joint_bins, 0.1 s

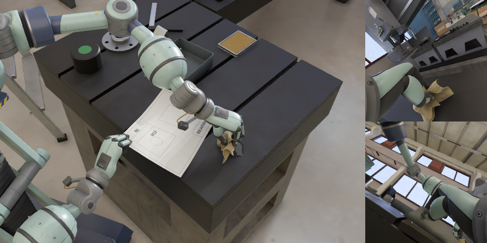R joints 47 21 -81 97 -153 -15 -158, 428 194 932, 15 89 -44, 8 43 90, 0, tips 15 40 126, 17 53 126, 6 44 66, -10 42 59. L joints 88 45 -103 83 37 -47 75, 729 300 920, 26 4 -97, -95 -16 -26, 2, tips 20 -30 124, 21 -49 125, 4 -45 124, -12 -44 120. Torso joints 398. Camera 823 -392 1810, -23 61 -76, 94 34 0

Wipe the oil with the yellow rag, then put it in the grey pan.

128 128 128 128 128 128 128 0 128 128 128 128 128 128 128 128 128 128 128 128 127 128 128 128 128 128 128 0 128 128 128 128 128 128 128 128 128 128 128 128 128
